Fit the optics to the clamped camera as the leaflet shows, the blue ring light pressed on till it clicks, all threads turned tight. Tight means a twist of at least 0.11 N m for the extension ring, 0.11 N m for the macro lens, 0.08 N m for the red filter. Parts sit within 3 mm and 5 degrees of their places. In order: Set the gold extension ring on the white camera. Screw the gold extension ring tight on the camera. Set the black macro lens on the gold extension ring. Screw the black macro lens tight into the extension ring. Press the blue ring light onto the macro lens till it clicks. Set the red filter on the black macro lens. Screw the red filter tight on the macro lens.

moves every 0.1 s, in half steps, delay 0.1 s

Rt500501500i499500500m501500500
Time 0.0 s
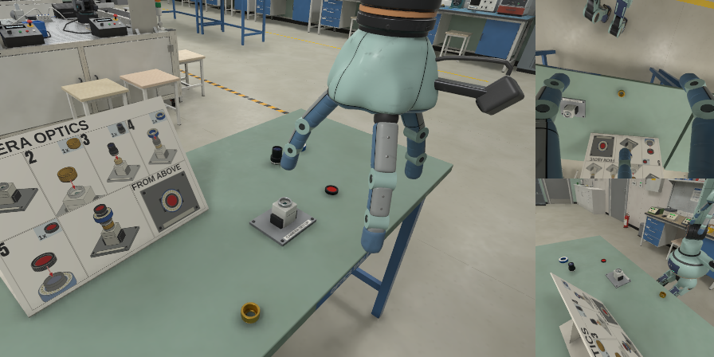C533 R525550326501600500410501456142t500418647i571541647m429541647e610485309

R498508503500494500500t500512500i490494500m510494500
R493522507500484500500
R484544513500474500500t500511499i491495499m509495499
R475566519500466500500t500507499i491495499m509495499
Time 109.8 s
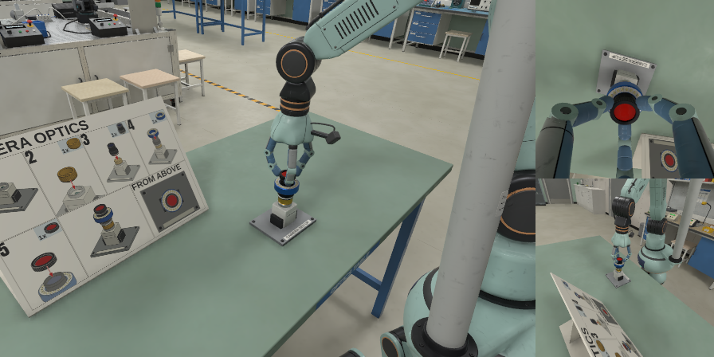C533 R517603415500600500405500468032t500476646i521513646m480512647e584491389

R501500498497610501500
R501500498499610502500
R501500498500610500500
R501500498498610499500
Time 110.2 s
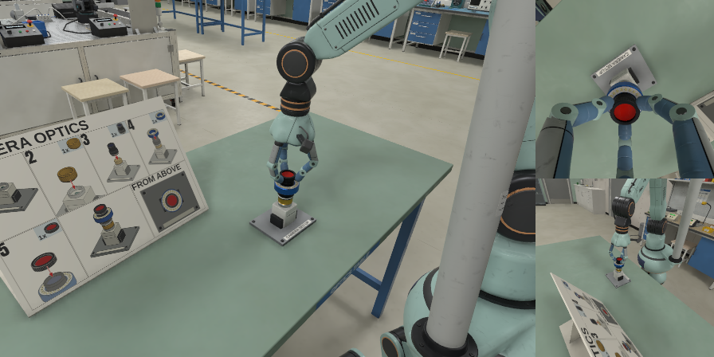C533 R517603415500600500412500548032t500476646i521513646m480512647e584491389

R501500498498612499500
R501500498500610500500
R501500498500610500500
R500500500500610500500
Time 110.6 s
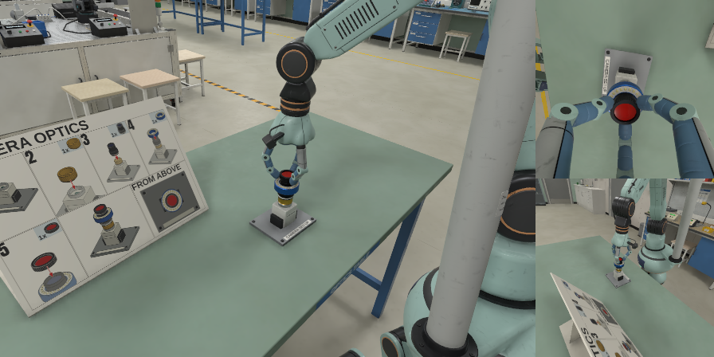C533 R517603415500600500477500597032t500476646i522513646m480512646e584491389

R498500499500610500500t500510496m512490493
R498498499499610502500
R500500500499612502500
R500500500500610500500
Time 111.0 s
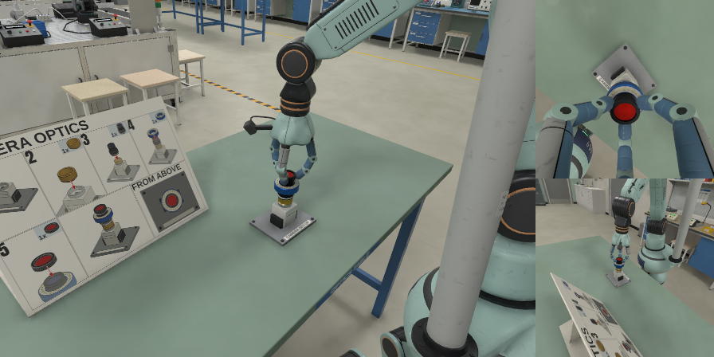C533 R517603415500600500556500583032t500476646i522512646m480512646e584491389

R500498500500608500500
R500500500500610500500
R500500500500610500500
R500498500498604499500
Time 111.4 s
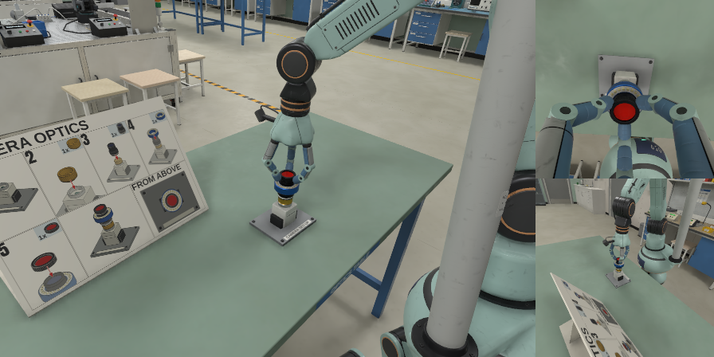C533 R517603415500600500599500514032t500475646i522512646m480511646e584491389

R500500500500564500500
R500500500500524500500
hold
hold
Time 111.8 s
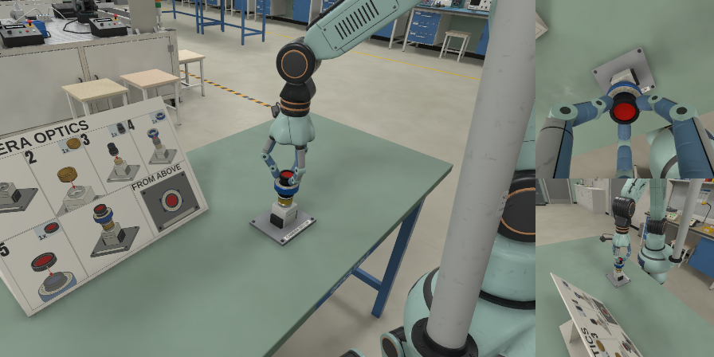C533 R517603415500600500599500486032t500475646i521512646m480511646e584491389

R500498500500496500500t500508497i490494496m509493496
R500498500500494500500t500503499i497498499m503498499
R500500500500484500500t500499500i501500500m499501500
R500500500500470500500t500497500i503501500m498502500
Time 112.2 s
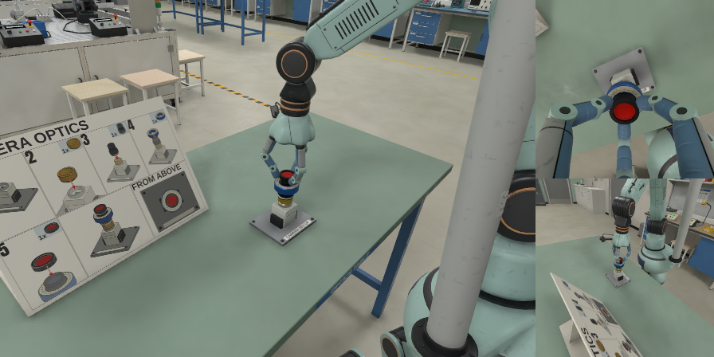C533 R517603415500600500600500492034t500474647i522513646m479512647e584491389

R500500500500446500500t500496500i504502500m497502500
R500500500500424500500
R500500500500406500500m497502500
R500500500500396500500t500499500
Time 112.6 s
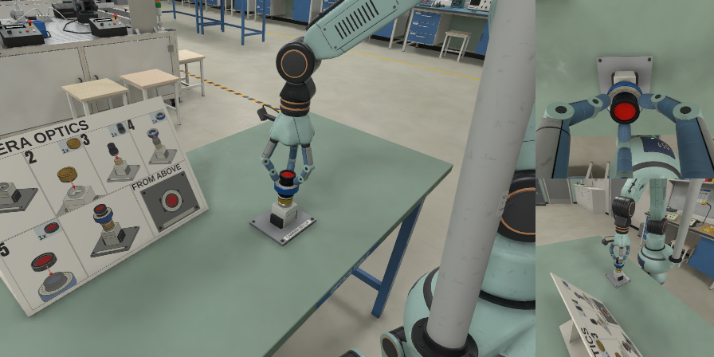C533 R517603415500600500590500544042t500470647i526515646m476514647e584491389

R502500501502392501500
R502500501502392501500m499501500
R500500500500390500500m499501500
R500500500500388500500
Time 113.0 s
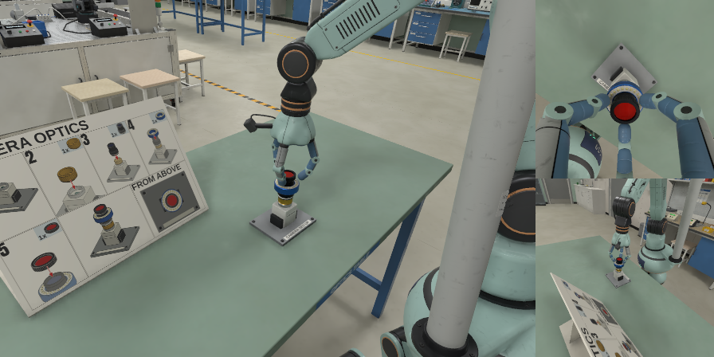C533 R517603415500600500528500596044t500470647i526515646m474515647e584491389

R500500500500390500500
R500500500500392500500
R500500500500390500500
R499500502502388501500
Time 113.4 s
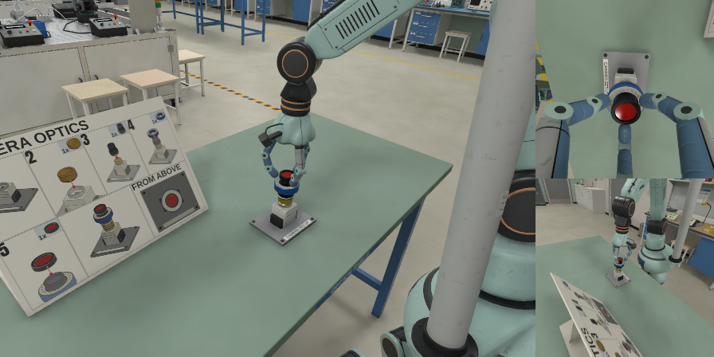C533 R517603415500600500448500586044t500470647i526515646m474515647e584491389

R500500500502390501500
R500500500501390498500
R500500500501390498500
R500500500500390500500
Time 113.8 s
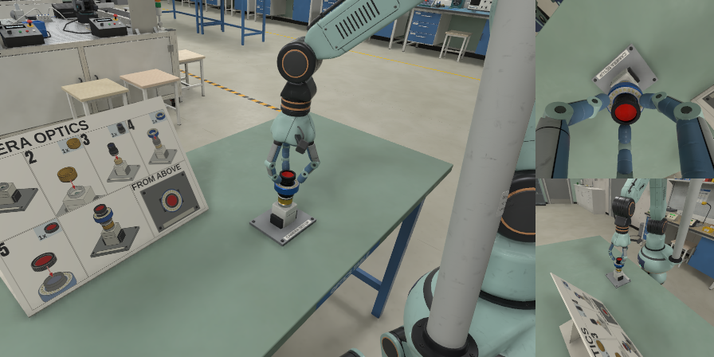C533 R517603415500600500402500519044t500470647i526515646m474515647e584491389

R500500500500390500500
R500500500500390500500
R500500500502388501500
R500500500502390501500
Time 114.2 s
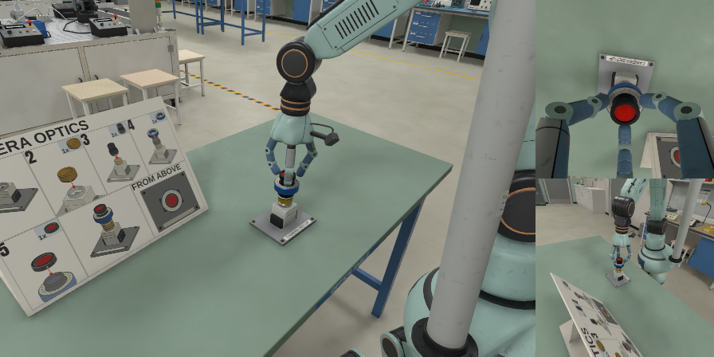C533 R517603415500600500420500440044t500470647i526515646m474515647e584491389

R500500500500392500500
R500500500501390498500
R500500500502390501500
R500500500502388501500
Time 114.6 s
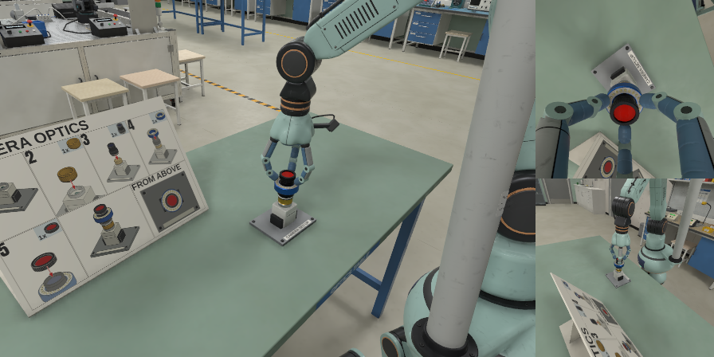C533 R517603415500600500489500401044t500470647i526515646m474515647e584491389

R500500500500388500500
R500500500500390500500
R500500500502392501500
R500500500502398501500
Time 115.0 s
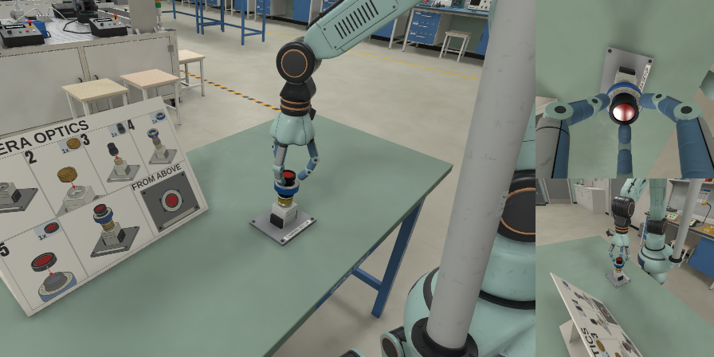C533 R517603415500600500567500425044t500470647i526515646m474515647e584491389

R500500500500436500500
R500500500500478500500
hold
hold
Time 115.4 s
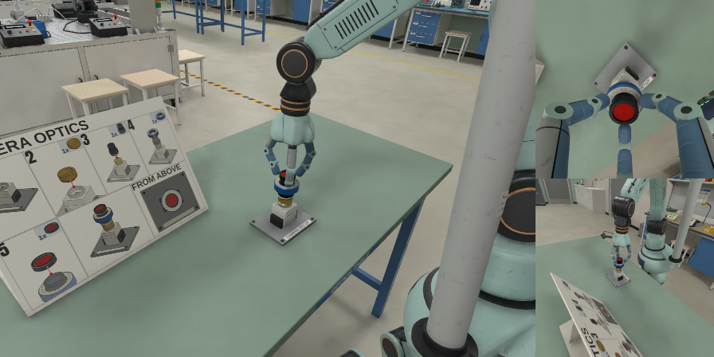C533 R517603415500600500585500448044t500470647i526515646m474515647e584491389

R500500500500504500500t500505500i496498500m504498500
R500500500500508500500
R500500500500516500500t500505500i496498500m504498500
R500500500500530500500t500499500i496498500m504497500
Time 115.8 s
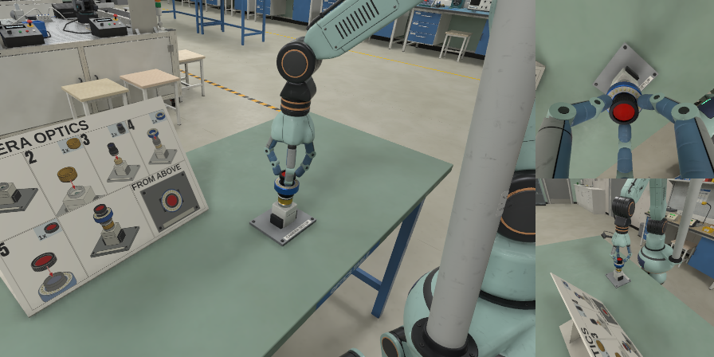C533 R517603415500600500582500442037t500474647i523513646m477513647e584491389

R500500500500554500500t500499500i496498500m504497500
R500500500500574500500t500501500i499500500m500499500
R500500500498592499500t500507498i495498498m505497498
R500500500498606499500t500511496i490495495m511494495
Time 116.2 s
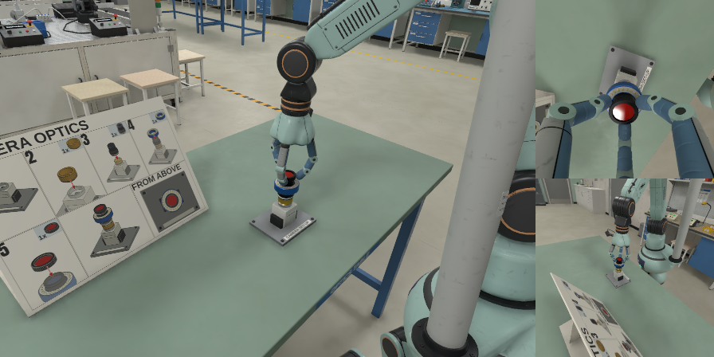C533 R517603415500600500542500409035t500474647i521512647m478513647e584491389

R500500500500612500500t500512495i486492493m515491493
R500500500500610500500m514491493
R500500500498612499500
R500500500498610499500i488493494
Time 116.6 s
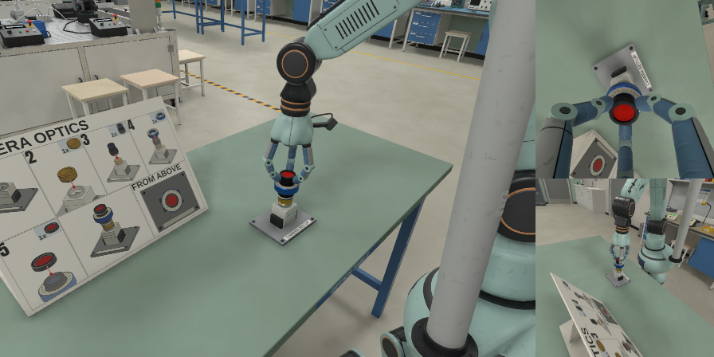C533 R517603415500600500460500408032t500476646i520511646m479513646e584491389

R502498501500610500500
R502498501500608500500
R502500501500610500500
R502500501498610499500
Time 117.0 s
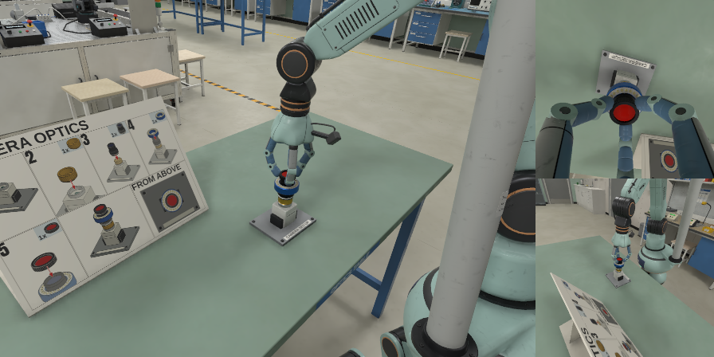C533 R517603415500600500405500467032t500476646i520512646m479514646e584491389

R502498501497610501500
R502498501500610500500
R502498501500610500500t500510497i486493494m512490494
R502500501500610500500
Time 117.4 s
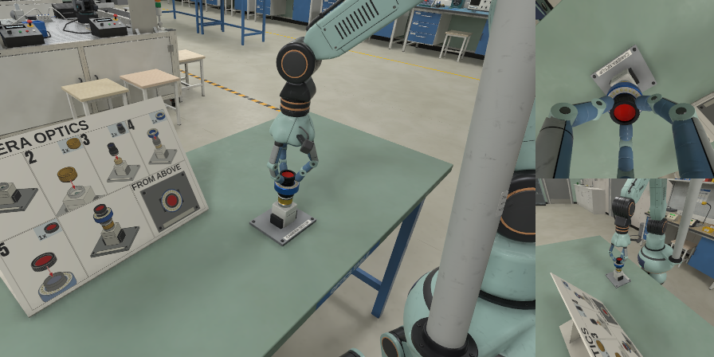C533 R517603415500600500412500548032t500476646i521512646m480514646e584491389

R503500499500610500500
R503498499498610499500
R502498501497610501500
R502500501500612500500
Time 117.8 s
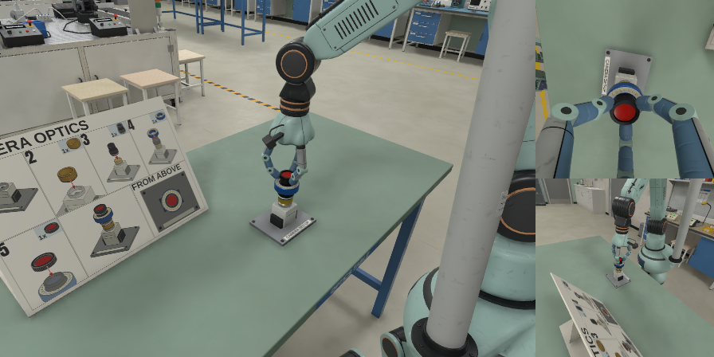C533 R516603415500600500475500597032t500476647i521512646m479513646e584491389

R503500499500612500500
R503500499500612500500
R503500499500610500500
R501500498500608500500t500510496i486494494
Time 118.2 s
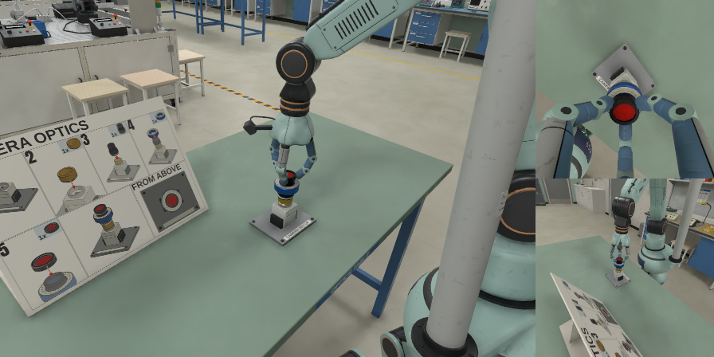C533 R517603415500600500556500583032t500476647i521512646m479513646e584491389

R501500498500610500500
R501500498500610500500
R501500498498612499500
R501498498498602499500
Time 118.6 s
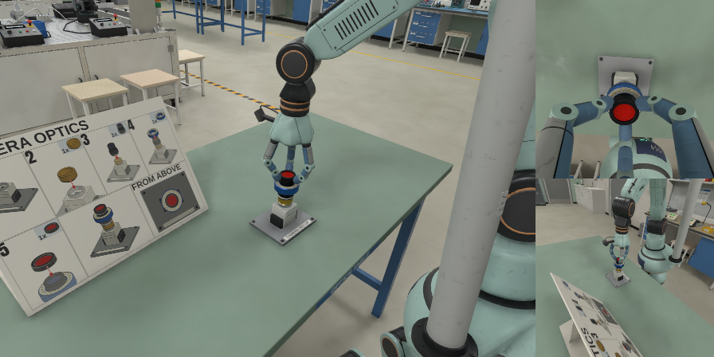C533 R517603415500600500599500515032t500476647i520512646m479513646e583491389

R501498498500564500500
R501500498
R501500498500504500500
hold
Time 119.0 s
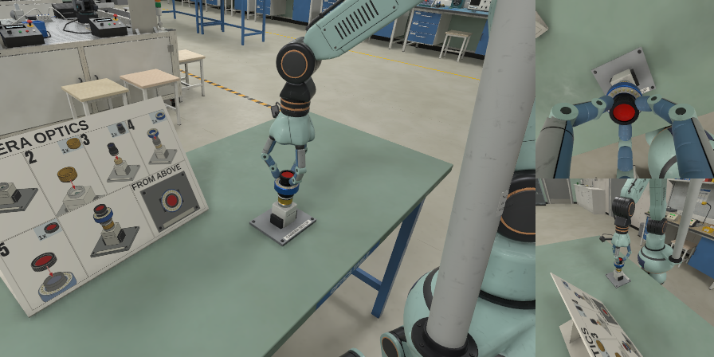C533 R517603415500600500599500486032t500475647i520512646m479513646e584491389

hold
R501498498500496500500t500508497i490496496m509493496
R501498498500492500500t500503499i496499499m503498499
R500500500500482500500t500499500i501500500m499501500
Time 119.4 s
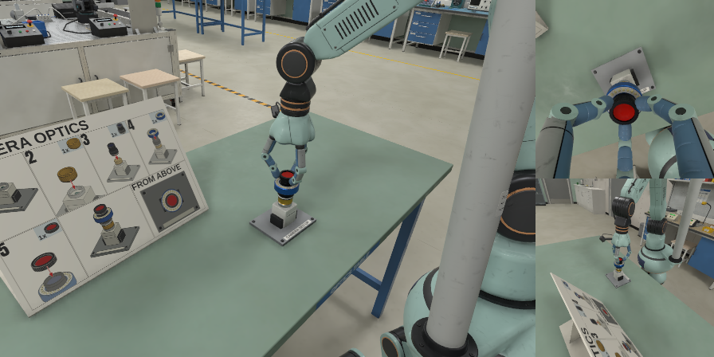C533 R517603415500600500599500488033t500475647i520512646m479513646e584491389

R500500500500468500500t500497500i503501500m497502500
R501500498500446500500t500495500i504502500m496502500
R501500498500424500500m497502500
R500500500500406500500
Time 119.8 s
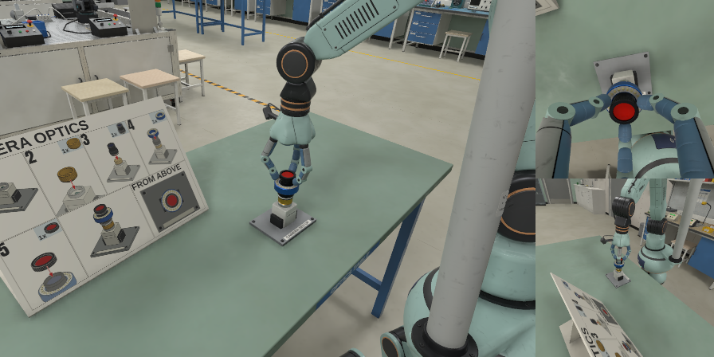C533 R517603415500600500596500527042t500470647i524514646m475515647e584491389

R499500502500396500500i502501500
R500500500502390501500m499500500
R500500500502390501500
R500500500500388500500
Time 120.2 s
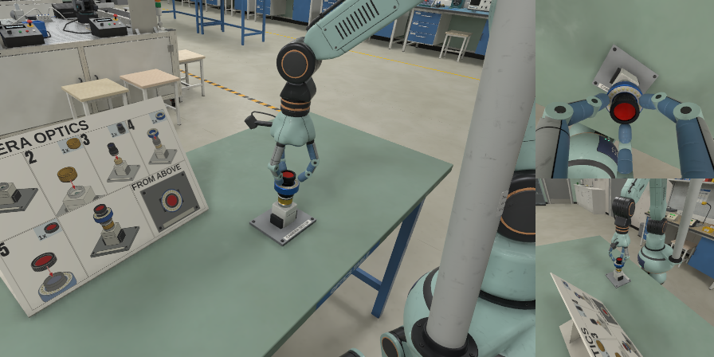C533 R517603415500600500548500588044t500469647i526515646m474515647e584491389

R500500500500388500500
R500500500500390500500i501500500
R500500500500392500500
R500500500502388501500
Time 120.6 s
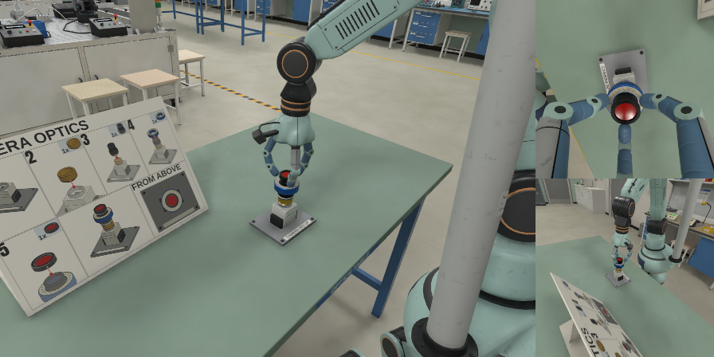C533 R517603415500600500467500594045t500469647i526515646m474515647e584491389

R500500500502390501500
R500500500501390498500
R499500502501390498500
R497500501500392500500
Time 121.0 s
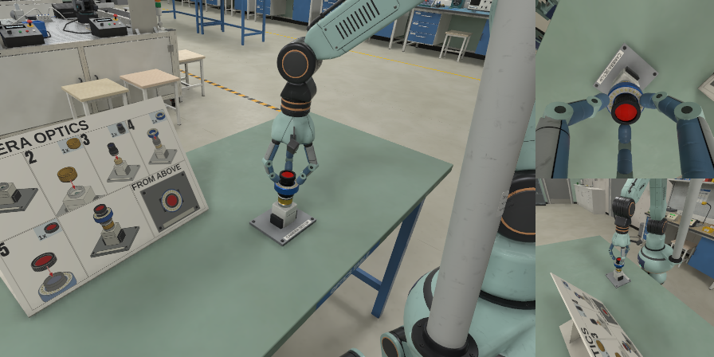C533 R517603415500600500408500539045t500469647i527515646m474515647e584491389

R500500500500390500500
R500500500500388500500
R500500500500390500500
R500500500502390501500
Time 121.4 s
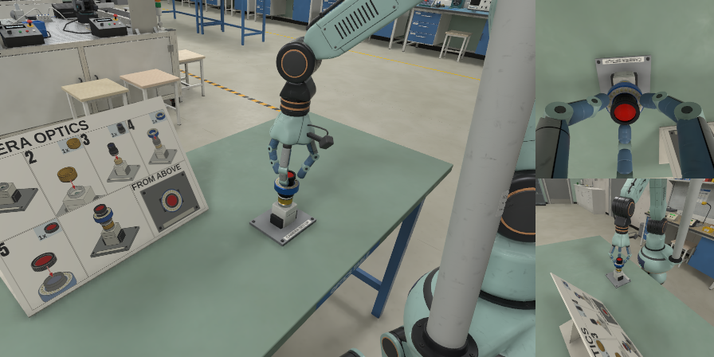C533 R517603415500600499409500459045t500469647i527515646m474515647e584491389

R500500500502390501500
R500500500500390500500
R500500500501388498500
R500500500502390501500
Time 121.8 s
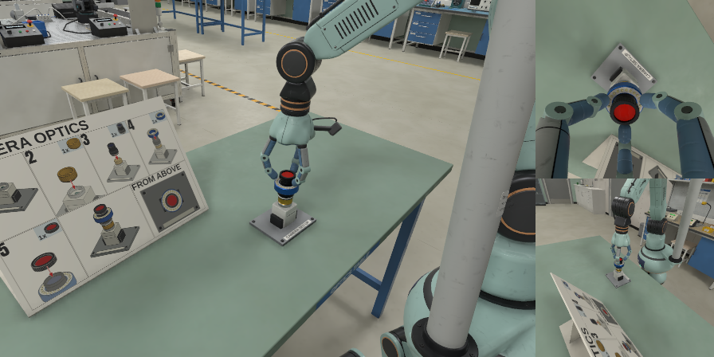C533 R517603415500600500469500405045t500469647i527515646m474515647e583491389

R501500498502390501500
R500500500500390500500
R500500500500388500500
R500500500502390501500
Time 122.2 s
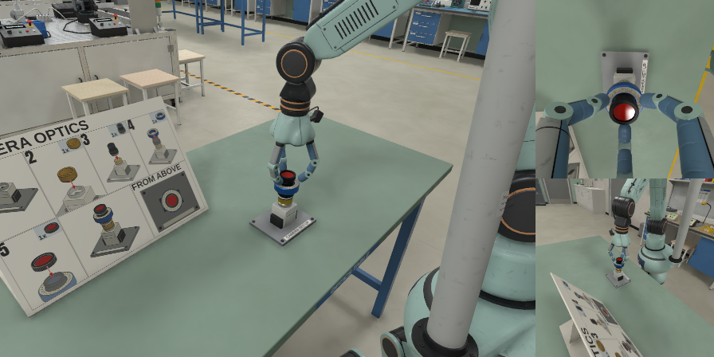C533 R517603415500600499549499413045t500469647i527515646m474515647e583491389

R500500500502396501500
R500500500500436500500
hold
R500500500500496500500
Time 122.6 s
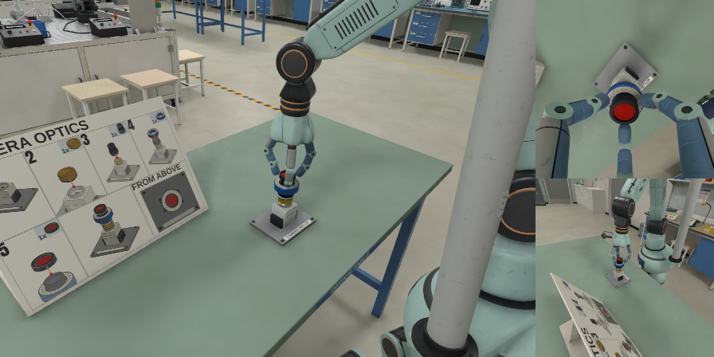C533 R517603415500600500585500447045t500469647i527515646m474515647e584491389

hold
hold
R500500500500504500500t500506500i496498500m504497500
R500500500500508500500
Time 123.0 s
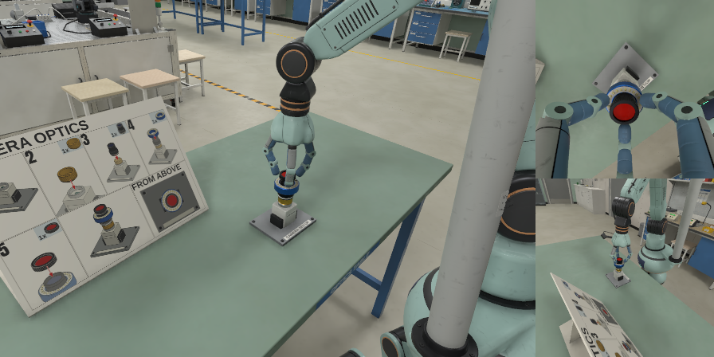C533 R517603415500600500585500447043t500470647i526515646m474515647e584491389

R500500500500516500500t500506500i496498500m504497500
R500500500500530500500t500501500i496498500m505498500
R500500500500554500500i496498500m505498500
R500500500500576500500t500503499i499500499m502499499
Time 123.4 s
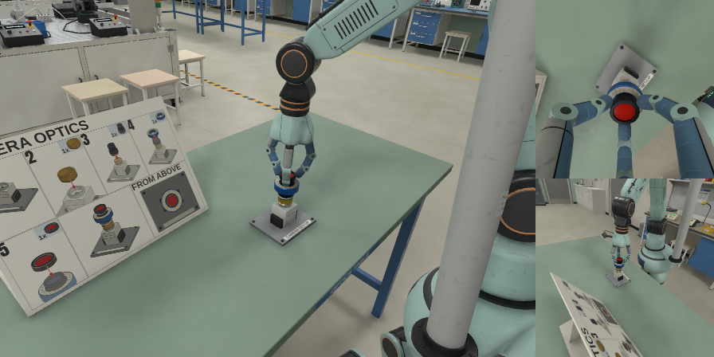C533 R517603415500600500570500428035t500474647i522513647m479512647e584491389

R500500500500594500500t500508497i494497497m506496497
R500500500498604499500t500512496i489494495m511493495
R502500501498608499500t500513495i486492494m514491493
R502500501500610500500
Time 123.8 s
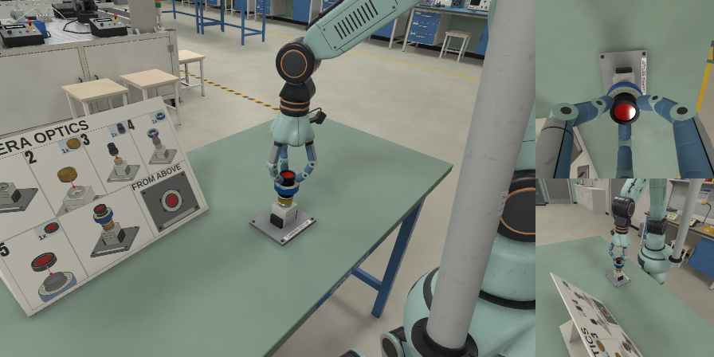C533 R517603415500600500501500400033t500476647i521512646m479512646e583491389

R501498498500612500500
R501498498498610499500
R500500500498608499500i488492495
R500500500500608500500
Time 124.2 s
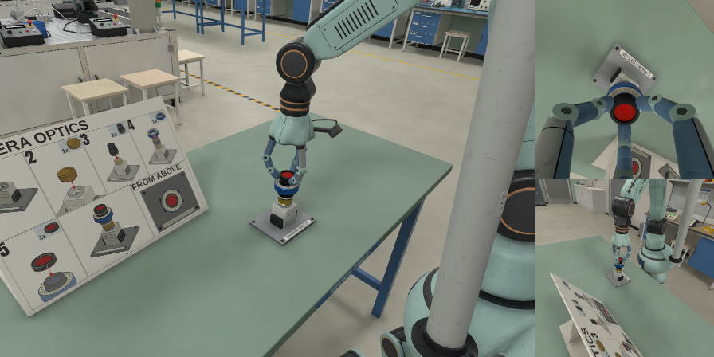C533 R517603415500600500427500432032t500476647i521513646m479512646e583491389

R501498498500610500500
R501498498499612502500
R500500500499610502500
R500500500498612499500
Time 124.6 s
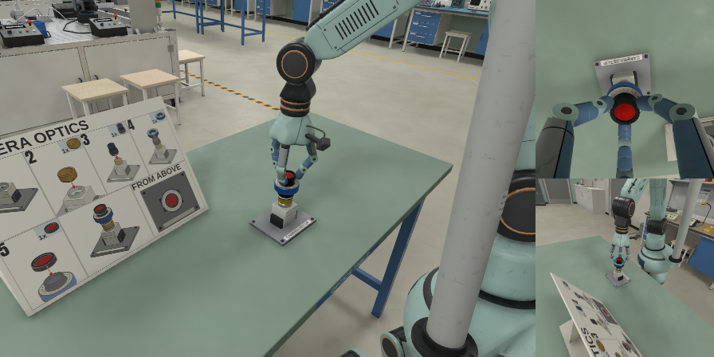C533 R517603415499600500400499508032t500476647i521512646m479512646e584491389

R500498500498610499500
R500500500500610500500
R501500498500610500500
R501498498499610502500
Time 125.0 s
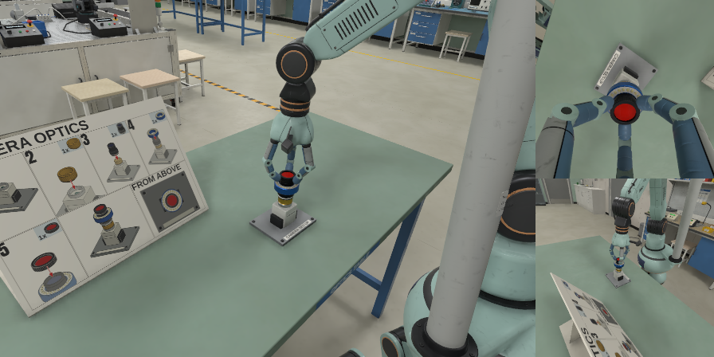C533 R517603415500600500439500579032t500476647i521512646m480512646e584491389

R500498500499610502500
R500500500500610500500
R500500500498610499500
R500498500498612499500
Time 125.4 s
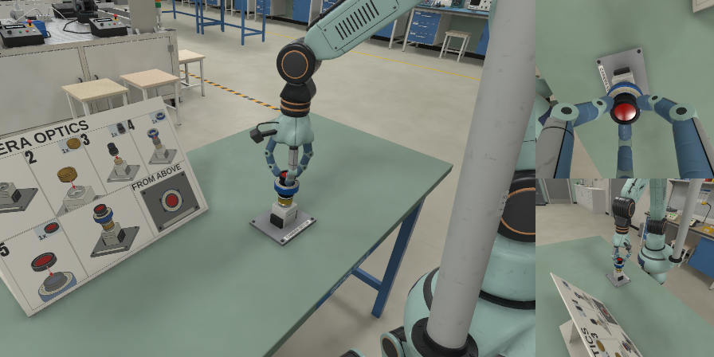C533 R517603415500600500517500599032t500476647i522512646m480512646e584491389

R500500500500610500500
R500500500500610500500
R500498500500610500500
R500500500500610500500
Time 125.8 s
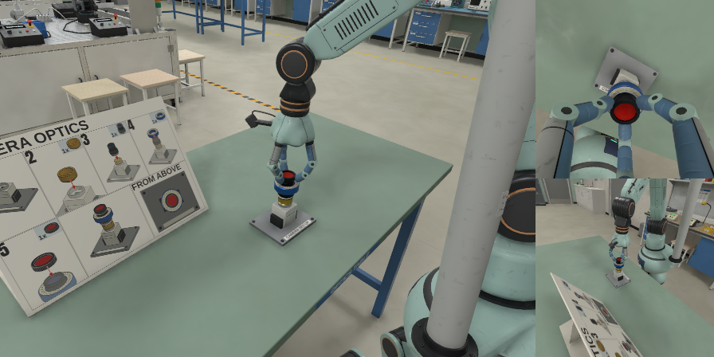C533 R517603415500600500585500553032t500476647i522512646m480512646e583491389

R500500500500608500500
R500498500500604500500i487491494m512491494
R500498500500564500500
hold
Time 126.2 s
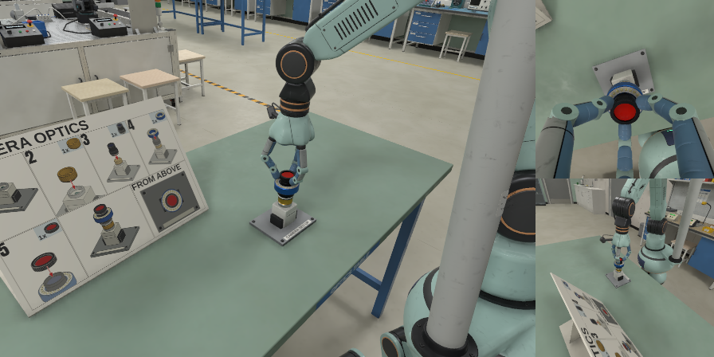C533 R517603415500600500599500488032t500476647i522512646m480512646e583491389

hold
R500500500500500500500
hold
Rt500508497i490494496m509493496
R502498501500498500500t500503499i497498499m503498499
R502498501500494500500t500499500i501500500m499501500
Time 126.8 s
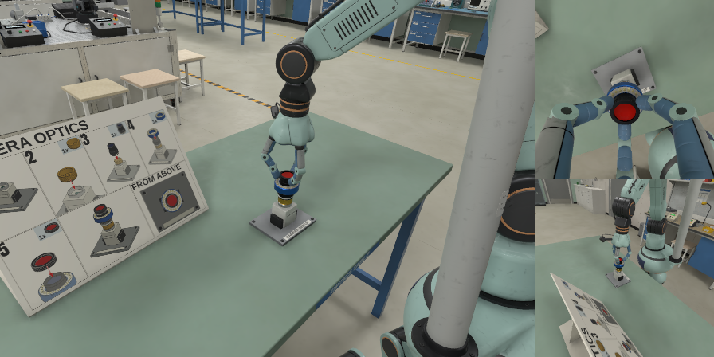C533 R517603415500600500599500487033t500475647i522512646m479512646e584491389

R500500500500484500500t500497500i503502500m497502500
R500500500500470500500t500496500i505503500m496503500
R500500500500446500500t500495500i505503500m496503500
R500500500500426500500t500497500i502501500m497502500
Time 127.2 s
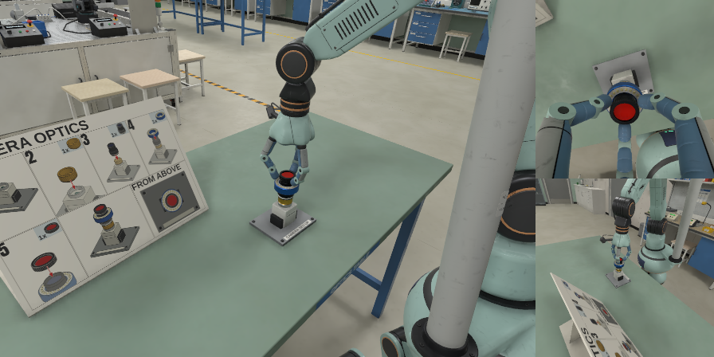C533 R517603415500600500599500512043t500471647i526515647m475514647e584491389

R500500500500410500500
R500500500500402500500
R500500500500400500500
R500500500500398500500
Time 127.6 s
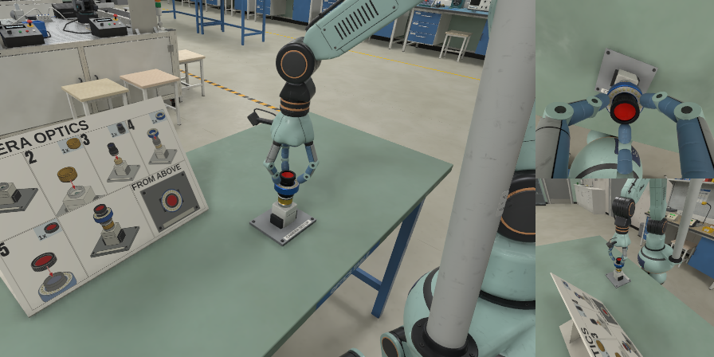C533 R517603415500600500567500574045t500470647i526515647m474515647e584491389

R500500500500398500500
R500500500500400500500
R500500500500398500500
R502500501502398501500
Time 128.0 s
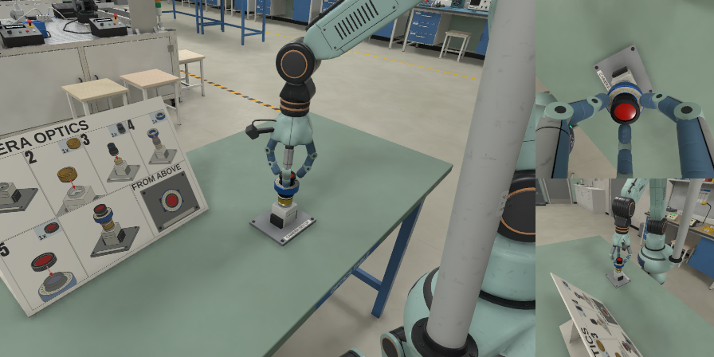C533 R517603415500600500497500600045t500470647i526515647m474515647e584491389

R502500501502400501500
R500500500500398500500
R500500500500398500500
R499500502500398500500
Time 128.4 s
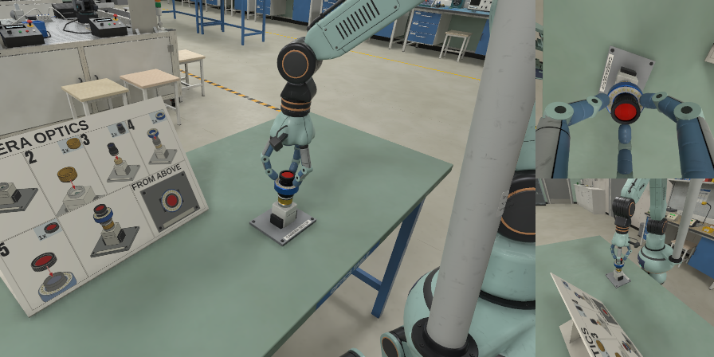C533 R517603415499600500429500570045t500470647i526515647m474515647e584491389

R500500500501398498500
R500500500501398498500
R500500500500398500500
R500500500500406500500
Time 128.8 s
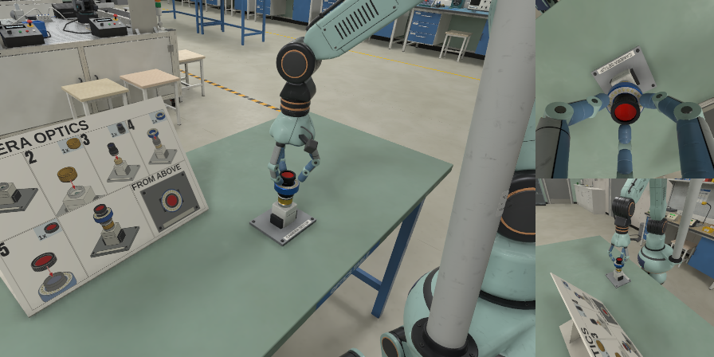C533 R517603415500600500400500501045t500470647i526515647m474515647e584491389

R500500500500442500500
R500500500500478500500
hold
hold
